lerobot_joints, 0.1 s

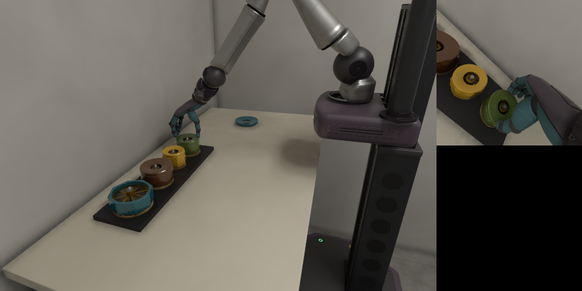R joints -13 42 2 103 66 -4 -63, 595 141 90, 0 0 -100, 99 17 0, 69, tips 15 4 124, 21 88 125, 4 89 125, -12 88 121, -27 88 109. Torso joints 729. Base. Camera 111 988 490, 35 -83 -42, -93 -37 -5
{"j1.pos": -12.7, "j2.pos": 42.1, "j3.pos": 1.8, "j4.pos": 102.5, "j5.pos": 65.9, "j6.pos": -3.8, "j7.pos": -63.0, "grip.pos": 72, "thumb_x.pos": 15.2, "thumb_y.pos": 4.3, "thumb_z.pos": 124.4, "index_x.pos": 21.2, "index_y.pos": 87.9, "index_z.pos": 125.1, "middle_x.pos": 3.8, "middle_y.pos": 88.7, "middle_z.pos": 125.1, "ring_x.pos": -12.3, "ring_y.pos": 87.5, "ring_z.pos": 121.4, "little_x.pos": -27.4, "little_y.pos": 87.9, "little_z.pos": 109.5, "t1.pos": 728.6, "forward.pos": 0.0, "left.pos": 0.0, "turn_left.pos": 0.0}

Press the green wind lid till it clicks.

{"j1.pos": -12.7, "j2.pos": 42.1, "j3.pos": 1.8, "j4.pos": 102.6, "j5.pos": 65.9, "j6.pos": -3.9, "j7.pos": -63.0, "grip.pos": 66, "thumb_x.pos": 15.2, "thumb_y.pos": 11.0, "thumb_z.pos": 124.4, "index_x.pos": 21.3, "index_y.pos": 86.2, "index_z.pos": 125.1, "middle_x.pos": 3.8, "middle_y.pos": 86.9, "middle_z.pos": 125.1, "ring_x.pos": -12.3, "ring_y.pos": 85.8, "ring_z.pos": 121.3, "little_x.pos": -27.4, "little_y.pos": 88.6, "little_z.pos": 108.8, "t1.pos": 728.6, "forward.pos": -0.1, "left.pos": 0.2, "turn_left.pos": 0.0}
